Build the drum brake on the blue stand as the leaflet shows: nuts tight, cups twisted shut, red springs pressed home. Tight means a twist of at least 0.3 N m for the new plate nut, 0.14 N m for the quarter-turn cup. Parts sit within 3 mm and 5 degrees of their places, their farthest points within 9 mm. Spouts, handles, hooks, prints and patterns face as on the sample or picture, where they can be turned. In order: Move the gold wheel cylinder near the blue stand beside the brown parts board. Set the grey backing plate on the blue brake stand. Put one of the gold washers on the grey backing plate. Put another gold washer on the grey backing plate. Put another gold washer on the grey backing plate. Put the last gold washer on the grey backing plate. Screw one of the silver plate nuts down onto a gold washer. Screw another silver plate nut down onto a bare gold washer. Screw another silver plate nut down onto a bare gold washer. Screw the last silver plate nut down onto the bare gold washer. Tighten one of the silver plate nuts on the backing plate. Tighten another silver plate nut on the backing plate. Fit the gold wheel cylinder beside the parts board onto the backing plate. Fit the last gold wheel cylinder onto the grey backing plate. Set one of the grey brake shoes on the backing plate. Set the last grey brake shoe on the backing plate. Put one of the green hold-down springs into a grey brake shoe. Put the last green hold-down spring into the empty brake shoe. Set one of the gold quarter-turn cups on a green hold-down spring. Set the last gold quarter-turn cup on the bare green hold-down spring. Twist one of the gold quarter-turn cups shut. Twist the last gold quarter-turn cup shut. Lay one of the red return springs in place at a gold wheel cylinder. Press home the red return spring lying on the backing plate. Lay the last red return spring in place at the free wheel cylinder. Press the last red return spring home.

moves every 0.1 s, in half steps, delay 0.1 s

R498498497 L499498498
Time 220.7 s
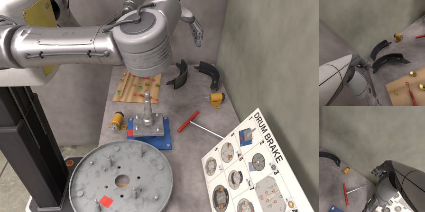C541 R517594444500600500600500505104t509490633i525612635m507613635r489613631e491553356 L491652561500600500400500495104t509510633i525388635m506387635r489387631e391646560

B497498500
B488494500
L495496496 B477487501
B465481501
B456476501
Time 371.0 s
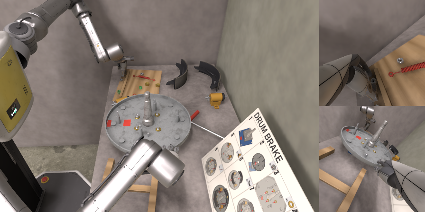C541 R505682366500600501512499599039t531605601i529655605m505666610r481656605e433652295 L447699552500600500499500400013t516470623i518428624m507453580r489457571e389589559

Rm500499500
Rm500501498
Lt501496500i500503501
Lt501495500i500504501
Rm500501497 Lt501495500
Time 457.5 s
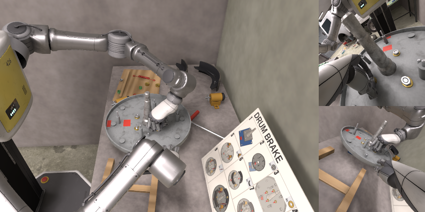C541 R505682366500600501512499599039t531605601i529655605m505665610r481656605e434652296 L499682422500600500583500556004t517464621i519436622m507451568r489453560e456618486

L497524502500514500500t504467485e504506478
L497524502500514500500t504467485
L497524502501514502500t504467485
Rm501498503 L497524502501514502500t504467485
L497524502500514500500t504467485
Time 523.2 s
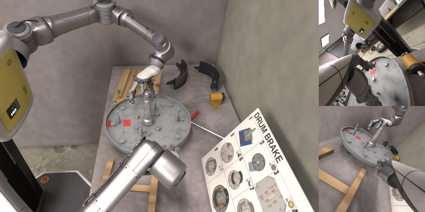C541 R505682367500600502511498599039t531605601i529655605m505665612r481656605e434652296 L478667461497594466566527570088t510500634i525396637m507395635r489457571e432597534

Rm500500498 L444498548487442519500t502490500m500511500e395536591
Rm500501497 L440508551484440519500t502490500i500505499m500511500e385534586
Rm500502496 L439510549483438517500t502490500i500507500m500511500e377530579
Rm500503494 L438514550482438516500t501497500i500510500m500505500e369530571
Rm500504493 L438516550481440514500t500498500i500511500m500505500e365526559
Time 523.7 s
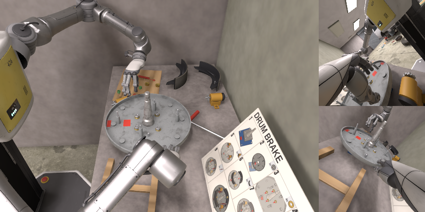C541 R505682367500600501511499599039t531605601i529655605m505666611r481656605e434652296 L464668472504589455521544588063t512487634i525407636m507410635r489457571e401604556

Rm500504492e507498507 L436522549478440511500t500497500i500500499m500502500e365520546
Rm500504492e506494505 L440524546477442509500t501479497i500506499m500511498r500500498e371510534
Rm500502496 L447524539480450507500t500499500i500503500m500502500r499500500e390514523
Rm500498504 L458520528485460506500t500497500i500505500m500503500r500500501e406530514
Rm500498504 L464518521486466505500t499509501i500500501m500497501r500500501e410542509
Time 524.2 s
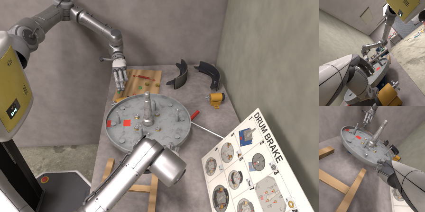C541 R505683367500600500511500599041t531605601i529655605m505669605r481656605e434652296 L451674483522581445474559577048t514480634i525415635m507416635r489457571e370607563

Rm500496506 L470520520490474503500i500499500e427548501
L478528514494484502500e450548499
Rm500498503 L489524505496492501500m500499500e476540498
Le493522497
L499502498
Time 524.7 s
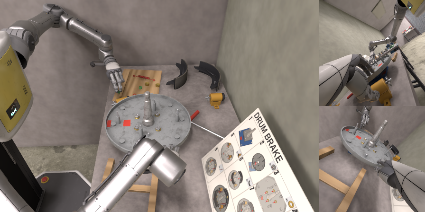C541 R505682367500600500511500599040t531605601i529655605m505667609r481656605e434651296 L448678485527578444466562571054t513484634i525414635m507414635r489457571e358616564

Rm500499501
hold
hold
Rm500498502
Rm500497503
Rm500496504
L498496497
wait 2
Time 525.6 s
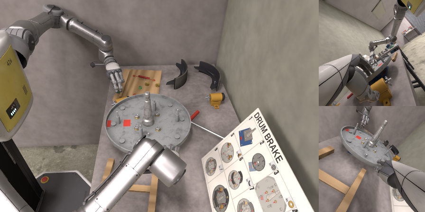C541 R505682367500600501511499599039t531605601i529655605m505666609r481656605e434651296 L448678485527579444466562571054t513485634i525414635m507414635r489457571e358616564

Rm500496504 L500500497
L503512488e506524498
Rm500496505 L506526478e506546495
Rm500497504 L508532474500498500500e507554493
Rm500495506 L510530473e506554491
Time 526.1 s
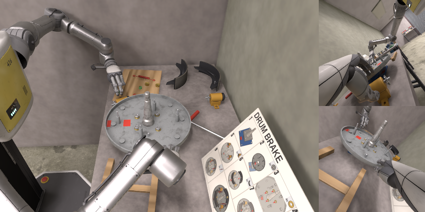C541 R505682367500600501511499599039t531605601i529655605m505666609r481656605e434652296 L449683482527578444466562571054t513485634i525414635m507414635r489457571e359623563

Rm500496505 L508526477e507548490
L508524480e509540491
L507520483e507532493
L505518484t500498500i500502500m500501500e507528493
L502508489t501495500i500505500m500505500e506516495
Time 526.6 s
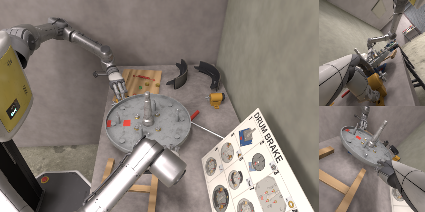C541 R505682367500600501511499599039t531605601i529655605m505666610r481656605e434652296 L451690477527578444465562570052t513484634i525415635m507417635r489457571e360633560

L500502493t501495500m500504500e506506498
Lt501495500i500505500m500504500e507500500
Lt500501500i500505500m500504500
Rm499496503 L499498498i500505500m500504501
Li500504500m500504500
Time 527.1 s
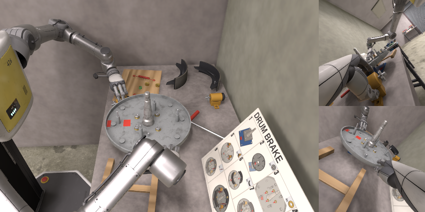C541 R505682367500600501511499599039t531605601i529655605m505666610r481656605e434652296 L452690476527579444465562570044t513482634i525422635m507422635r489457571e361634560

Lt500498500i501500500m499500500
Rm500495505 Lt501485498i500505499m500505498r500500498
Lt503472493i499512497m500511496r500500497
L490496500500504500500t503464489i498517496m500517494r500500497
Rm500495506 L481494501500510500500t503466490r500500497
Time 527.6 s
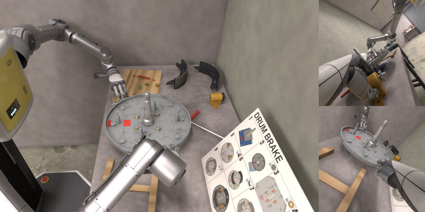C541 R505682367500600501511499599039t531605601i529655605m504665610r481656605e434652296 L451690476527579444466562571037t514477633i526423635m507423635r489456569e360633560

L477494502500522500500t503467490i497520495m499520493r500500497e498520494
L476496505500530500500t503467490r500500497e506536488
Rm500496505 L477498506500536500500t503466489r500499497
L477498506500536500500t503466489r500499497
Rm500497504 L481500504500532500500t503466489r500499497
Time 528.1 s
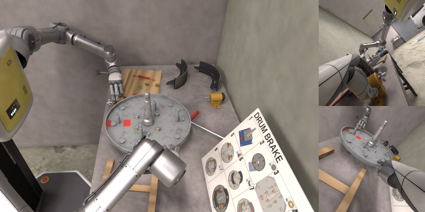C541 R505682367500600501511499599039t531605601i529655605m505665610r481656605e434652296 L444689478510579440487561578036t514477634i525425635m507424635r489455563e362639559

L484502502500524500500t503466489r500499497
L488502501498514501500t503466489
Rm500497503 Lt503467489r500499498
Lt503467489r500499499
Lt502467489
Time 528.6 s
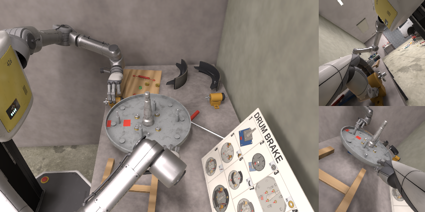C541 R505682367500600501511499599039t531605601i529655605m505666610r481656605e434652296 L442690478504579439494561579036t514476634i525424636m507424636r489454560e365640558

Rm500497504 Lt502467490i498519494
Lt502467490
L499498498500500500500t502467490
Rm500495505 Lt502467489
Rm500495505 Lt502467489
Rm500496504 Lt502467489
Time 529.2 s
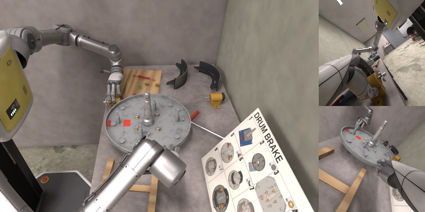C541 R505682367500600501511499599039t531605601i529655605m505666610r481656605e434652296 L442689478504579439495561579036t514476634i526424636m507424636r489454560e366640558

Rm500497503 Lt502471492i498516496m499517494
Lt500488498i499507499m499507498
Lt500501500i500499500m500499500
L498500501
hold
Lt500501500i500500499m500500499
Lt500502500i500499500m500499500
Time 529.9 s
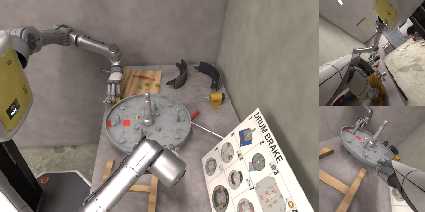C541 R505682367500600501511499599039t531605601i529655605m505666610r481656605e434652296 L442690478504579439494561579041t514478634i526421636m507421636r489454560e365640558

Lt499506500i500495500m500495500r500501502
L499498498t499508500i499491500m500491499r500501506
Lt499505500i499494500m499494499r500503507
Lr500502507
Lt500499500m500501500r500501505
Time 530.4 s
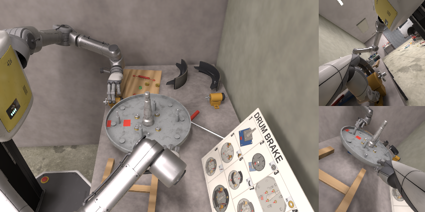C541 R505682367500600501511499599039t531605601i529655605m505666610r481656605e434652296 L442690478504579439494561579056t513485634i525413636m507413635r489457569e365640558

Lm500501500
Lr500500502
hold
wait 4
L500498497510500500500
L504498495524500500500
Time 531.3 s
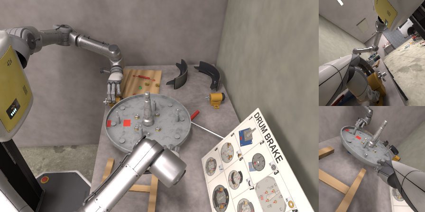C541 R505682367500600501511499599039t531605601i529655605m505666610r481656605e434652296 L442690478504580441494559580054t513484634i525414636m507414635r489457571e366639558

L505496494536500501500
L504496492538500502500
L504494492538500502500
L504496492540500501500
L504496492540500501500
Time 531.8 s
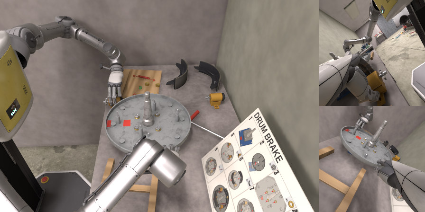C541 R505682367500600501511499599039t531605601i529655605m505666610r481656605e434652296 L444690478502595470494530595054t513484634i525414636m507414635r489457571e374626561

L503496490538500502500
L503496490537502503500
L503498493533502501500
L501498494523500501500
hold
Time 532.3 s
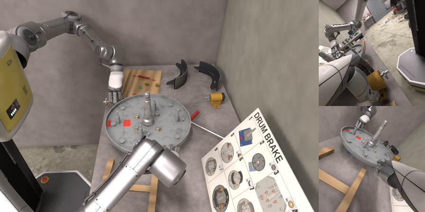C541 R505682367500600501511499599039t531605601i529655605m505666610r481656605e434652296 L445690477500600498495502600054t513484634i525414636m507414635r489457571e383623560

L499498498
hold
Lt500498500i500503499m500502500
Lt501495500i500505499m500505500
Li501505500
Lt501496500i501504500m500505500
